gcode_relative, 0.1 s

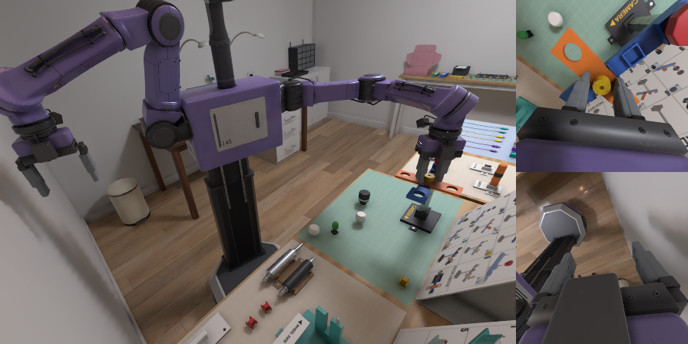R 204 -487 397, 0 0 -100, 0 -100 0, 94. L 552 390 250, 0 -1 -100, 60 80 0, 39. Base. Camera 850 -295 682, -77 36 -53, 48 87 -10

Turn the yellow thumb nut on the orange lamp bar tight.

T2 G91 G1 X0.1 Y0.2 Z-0.6 A-0.3 B0.2 C11.3 S39.0
